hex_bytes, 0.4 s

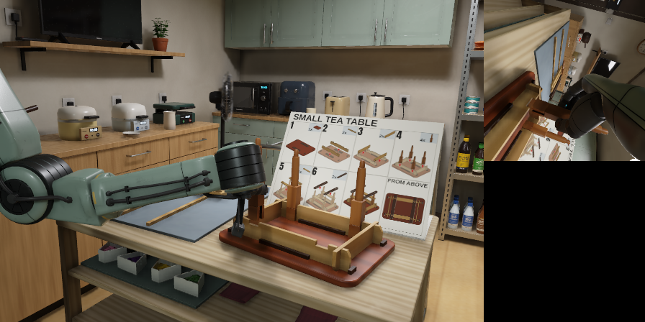R 32 244 828, 57 38 73, -78 -4 63, 21, tips 20 35 148, 31 75 150, 8 76 150, -13 52 68. Base. Camera 381, 0 22 98, 100 -2 0

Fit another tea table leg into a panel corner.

81C8128037FE823800F1F800800800800800800800800800800800800800800800
